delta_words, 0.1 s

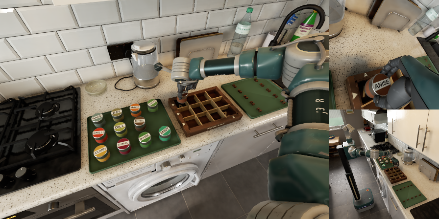R 88 495 538, -1 100 0, 44 1 90, 45, tips 15 16 124, 24 76 126, 6 75 125, -10 43 56, -22 42 51. Base. Head -20 49. Camera 1508, 0 75 66, 100 0 0

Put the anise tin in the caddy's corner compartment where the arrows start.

R left 1 down 27 tipleft 1 close 15t501518497i499490498m500492498r500500500l500500500
